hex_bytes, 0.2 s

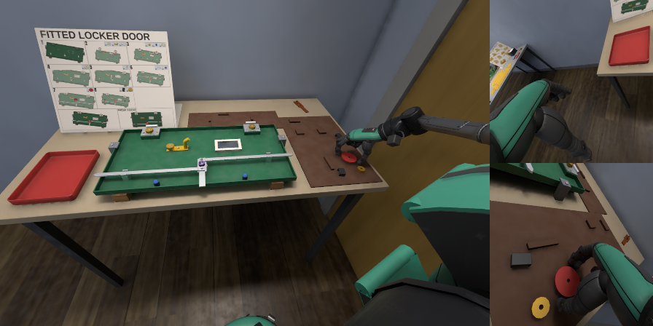R 412 482 544, 0 100 0, -74 0 67, 64, tips 15 7 124, 23 86 125, 7 86 125, -10 40 66, -21 39 59. L -523 239 27, 0 100 1, 76 1 -65, 96, tips 15 12 123, 21 -106 124, 4 -106 125, -13 -107 122, -28 -104 102. Base. Head -30 40. Camera 499, 4 70 71, 100 -5 0

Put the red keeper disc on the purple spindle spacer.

8008008008008008007397FF85A8008007BE8008007BE800800800800800800800800800800800800800000800800800800800800800800800800800800800800800800800800800800
